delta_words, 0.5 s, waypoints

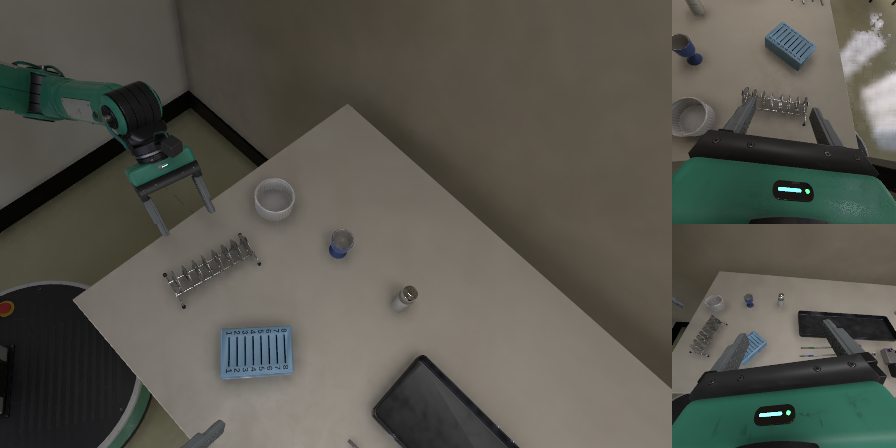R 11 607 -12, 64 45 62, 76 -23 -61, 110. L -134 796 389, 42 70 -57, -81 1 -59, 80. Camera 960, 16 88 44, 98 -18 0

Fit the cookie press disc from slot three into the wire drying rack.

R right 0 tipaway 0 L left 4 up 11 away 7 tipaway 0
